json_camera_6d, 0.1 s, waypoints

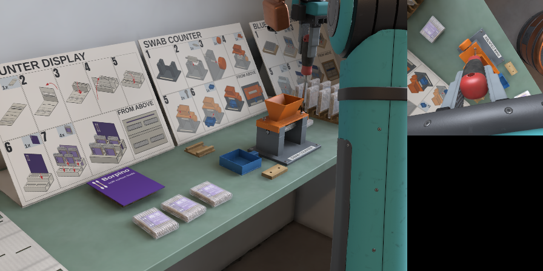R 259 -212 1138, 0 92 38, 35 36 -87, 31. Camera 500, 0 -92 -39
{"arm": {"position": [0.259, -0.212, 1.138], "rotation": [0.938, -0.130, 0.322, 0.347, 0.362, -0.865], "gripper": 0.031}}

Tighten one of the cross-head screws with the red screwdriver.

{"arm": {"position": [0.259, -0.212, 1.138], "rotation": [0.988, -0.055, 0.143, 0.153, 0.379, -0.913], "gripper": 0.022}}
